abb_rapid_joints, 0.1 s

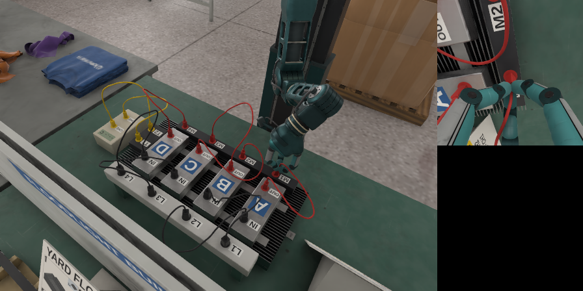R joints -40 7 115 -42 -109 -118, 378 160 132, 0 0 -100, -76 65 0, 1, tips 0 -7 153, 9 5 153, -8 4 154. Torso joints 773. Base. Camera 902 279 769, -57 -36 -74, -56 83 3
MoveAbsJ [-40.2,7.2,114.9,-42.1,-108.5,-117.9], vmax, fine, tool0;
g_MoveTo 0.9;
Set_thumb [0.0,-6.8,152.5];
Set_index [9.1,5.3,153.5];
Set_middle [-7.7,4.5,154.1];
Set_torso [773.2];
Set_base [0.0,0.0,0.0];

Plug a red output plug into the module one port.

MoveAbsJ [-40.3,7.1,115.0,-42.2,-108.5,-117.9], vmax, fine, tool0;
g_MoveTo 28.2;
Set_thumb [0.0,17.2,136.5];
Set_index [-22.9,-12.7,127.5];
Set_middle [24.3,-14.5,126.1];
